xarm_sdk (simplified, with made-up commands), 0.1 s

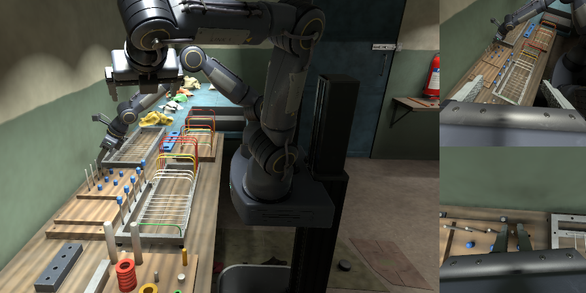R 692 -52 952, 56 9 -82, 16 -99 0, 16. L 364 350 1308, 28 -71 -64, -93 -37 0, 110. Base. Camera 180 951 1445, 4 -92 -39, -100 -4 0
right.set_servo_cartesian([692.2, -52.3, 951.5, 179.9, -34.9, 9.1])
right.set_gripper_position(127)
left.set_servo_cartesian([363.6, 349.6, 1307.8, 179.7, -50.1, -68.1])
left.set_gripper_position(850)
base.move(0.0, 0.0, 0.0)

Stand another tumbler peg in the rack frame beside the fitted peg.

right.set_servo_cartesian([692.1, -52.2, 951.7, 179.9, -35.0, 9.1])
right.set_gripper_position(12)
left.set_servo_cartesian([363.7, 349.6, 1307.8, 179.7, -50.1, -68.1])
base.move(0.1, 0.0, 0.0)
